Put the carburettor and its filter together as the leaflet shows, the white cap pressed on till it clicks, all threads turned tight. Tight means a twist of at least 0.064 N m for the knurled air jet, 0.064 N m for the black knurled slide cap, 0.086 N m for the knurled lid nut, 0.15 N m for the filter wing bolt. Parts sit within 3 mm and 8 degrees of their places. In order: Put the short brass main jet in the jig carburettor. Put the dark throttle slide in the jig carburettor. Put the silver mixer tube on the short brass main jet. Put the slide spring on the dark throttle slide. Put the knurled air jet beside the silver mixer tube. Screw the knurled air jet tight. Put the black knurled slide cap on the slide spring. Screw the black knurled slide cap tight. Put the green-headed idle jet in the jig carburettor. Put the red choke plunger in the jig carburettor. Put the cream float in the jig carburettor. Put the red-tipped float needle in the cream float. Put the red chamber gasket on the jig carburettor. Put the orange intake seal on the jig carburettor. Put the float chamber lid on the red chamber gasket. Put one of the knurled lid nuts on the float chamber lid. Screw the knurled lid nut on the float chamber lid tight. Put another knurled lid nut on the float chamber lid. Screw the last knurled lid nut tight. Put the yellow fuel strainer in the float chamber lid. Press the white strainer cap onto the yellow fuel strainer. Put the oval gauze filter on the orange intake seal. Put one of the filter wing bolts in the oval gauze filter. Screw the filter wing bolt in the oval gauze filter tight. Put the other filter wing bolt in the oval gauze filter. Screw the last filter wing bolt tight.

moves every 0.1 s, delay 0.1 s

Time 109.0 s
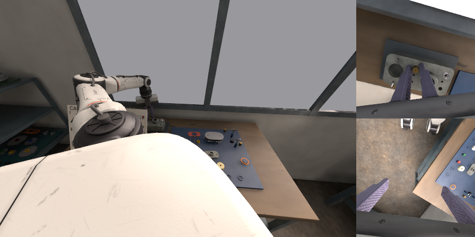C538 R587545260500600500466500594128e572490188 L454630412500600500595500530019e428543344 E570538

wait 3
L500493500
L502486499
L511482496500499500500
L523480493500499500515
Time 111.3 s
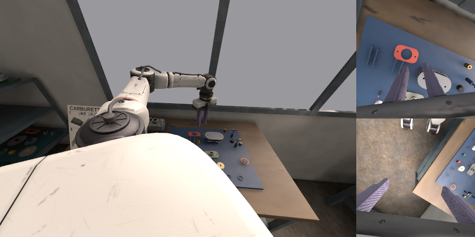C538 R587545260500600500466500594128e572490188 L540622387499600500589501545034e471542360 E570538

L551507486500498499500
L551509486500498500500
L552510486500497500500
L550512486501497499500
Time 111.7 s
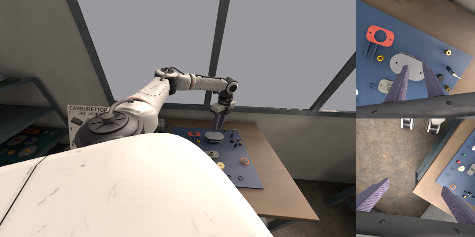C538 R587545260500600500466500594128e572490188 L563624381499600500587501548034e493544358 E570538

L545515487501497499500
L538517490
L524517494501499499500
L510514498
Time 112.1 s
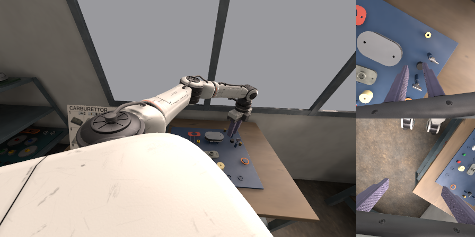C538 R587545260500600500466500594128e572490188 L583631375499600500585501552034e514549350 E570538

L502507501
L500503501500500500500
hold
hold
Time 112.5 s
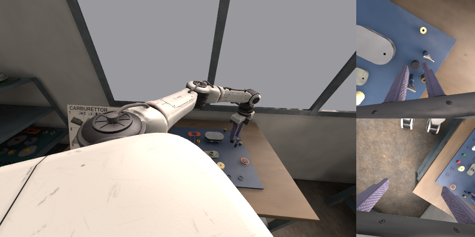C538 R587545260500600500466500594128e572490188 L585635374500600500585500553034e517551347 E570538

L500499500
hold
hold
hold
